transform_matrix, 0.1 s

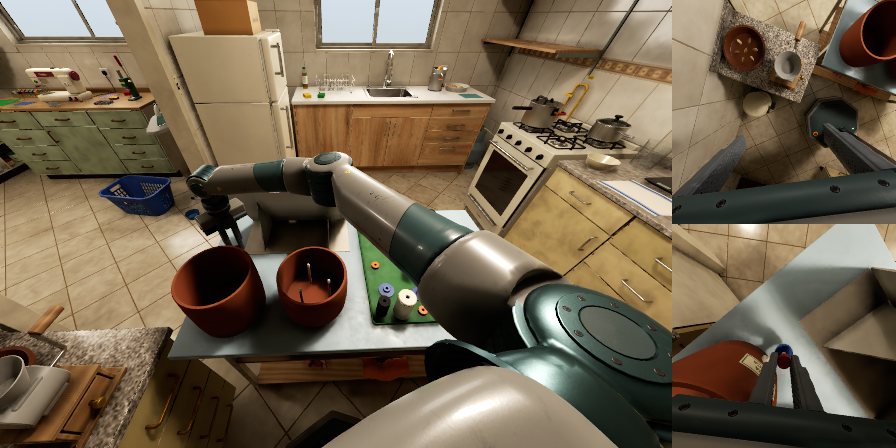R 727 -7 113, -1 0 -100, 27 -96 0, 21. L 366 484 500, 0 0 -100, 0 -100 0, 128. Base. Head -31 43. Camera 127 -40 692, 63 -38 -68, -51 -86 0
right matrix: 0.961 0.275 -0.007 0.727 0.275 -0.961 0.000 -0.007 -0.007 -0.002 -1.000 0.113; gripper: 0.021
left matrix: 1.000 0.002 -0.001 0.366 0.002 -1.000 -0.002 0.484 -0.001 0.002 -1.000 0.500; gripper: 0.128
base: 0.000 0.000 0.000
head: -0.538 0.752

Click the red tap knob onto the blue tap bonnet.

right matrix: 0.961 0.275 -0.006 0.728 0.275 -0.961 0.000 -0.007 -0.006 -0.002 -1.000 0.106; gripper: 0.000
left matrix: 1.000 0.002 -0.001 0.366 0.002 -1.000 0.000 0.484 -0.001 0.000 -1.000 0.500
